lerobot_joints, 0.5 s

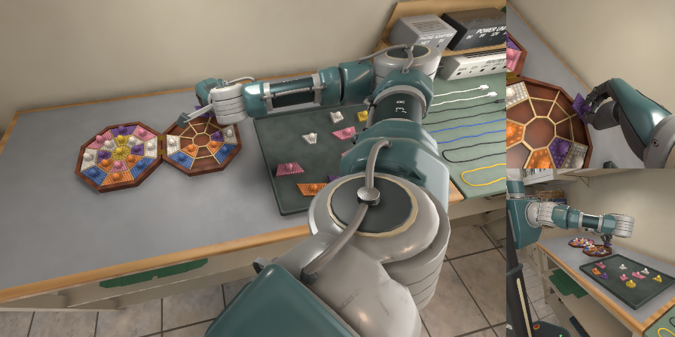R joints 62 76 -80 120 15 -64 82, 550 -332 876, 32 -18 -93, 90 -26 36, 6, tips 14 35 124, 24 60 125, 5 54 125, -10 43 56, -22 42 51. Torso joints 636. Base. Head -46 57. Camera 101 -55 1343, 37 -39 -84, -72 -69 0
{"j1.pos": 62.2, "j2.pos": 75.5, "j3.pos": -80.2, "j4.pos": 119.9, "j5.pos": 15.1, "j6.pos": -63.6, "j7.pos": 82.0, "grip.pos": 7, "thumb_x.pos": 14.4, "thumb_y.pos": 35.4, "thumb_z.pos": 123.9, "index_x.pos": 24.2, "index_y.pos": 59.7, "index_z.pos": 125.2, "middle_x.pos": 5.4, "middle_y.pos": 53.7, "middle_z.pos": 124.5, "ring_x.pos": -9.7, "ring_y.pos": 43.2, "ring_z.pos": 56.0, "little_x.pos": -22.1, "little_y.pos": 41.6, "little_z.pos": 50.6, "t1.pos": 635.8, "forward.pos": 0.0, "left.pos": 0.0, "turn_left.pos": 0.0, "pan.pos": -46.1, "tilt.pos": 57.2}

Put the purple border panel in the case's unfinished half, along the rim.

{"j1.pos": 63.5, "j2.pos": 70.4, "j3.pos": -79.9, "j4.pos": 113.3, "j5.pos": 16.4, "j6.pos": -57.6, "j7.pos": 73.4, "grip.pos": 0, "thumb_x.pos": 16.5, "thumb_y.pos": 50.3, "thumb_z.pos": 118.9, "index_x.pos": 22.1, "index_y.pos": 49.3, "index_z.pos": 121.3, "middle_x.pos": 5.4, "middle_y.pos": 49.7, "middle_z.pos": 122.8, "ring_x.pos": -9.9, "ring_y.pos": 42.6, "ring_z.pos": 55.8, "little_x.pos": -21.9, "little_y.pos": 41.6, "little_z.pos": 50.5, "t1.pos": 635.8, "forward.pos": 0.0, "left.pos": -0.1, "turn_left.pos": 0.0, "pan.pos": -46.0, "tilt.pos": 57.2}
